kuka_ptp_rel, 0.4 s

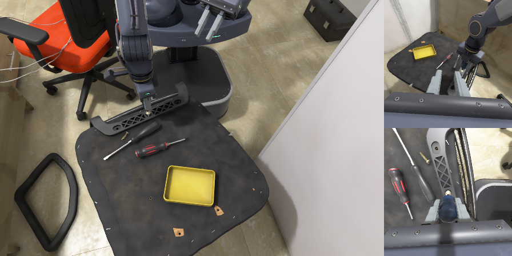R joints -12 38 -28 105 -6 36 78, 449 -273 637, 0 0 -100, -99 -12 0, 30. L joints -23 19 19 129 49 -13 113, 399 -77 837, 56 -59 -57, -73 -69 0, 26. Torso joints 297. Camera 943 -277 1275, -48 17 -86, 25 97 6

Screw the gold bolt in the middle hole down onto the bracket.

R: PTP_REL {A1 10.10, A2 -2.06, A3 13.51, A4 0.00, A5 -13.44, A6 1.44, A7 -37.38}
R: GRIP(0.0)
L: PTP_REL {A1 0.08, A2 0.03, A3 0.07, A4 0.02, A5 -0.11, A6 -0.03, A7 0.08}
